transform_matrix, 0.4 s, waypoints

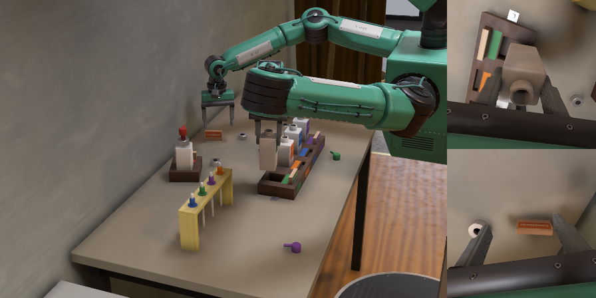R 746 -48 79, -1 0 -100, 84 54 -1, 84. L 461 193 162, 1 0 -100, 97 23 1, 49. Base. Camera -104 1645 867, 40 -81 -43, -90 -43 -3
right matrix: -0.536 0.844 -0.008 0.746 0.844 0.536 0.000 -0.048 0.005 -0.007 -1.000 0.079; gripper: 0.084
left matrix: -0.231 0.973 0.011 0.461 0.973 0.231 0.003 0.193 0.000 0.011 -1.000 0.162; gripper: 0.049
base: 0.000 0.000 0.000

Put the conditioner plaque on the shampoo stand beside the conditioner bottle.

right matrix: -0.342 0.940 -0.002 0.776 0.940 0.342 -0.007 -0.066 -0.006 -0.004 -1.000 0.071
left matrix: -0.074 0.997 0.008 0.443 0.997 0.074 0.002 0.185 0.001 0.008 -1.000 0.140; gripper: 0.039
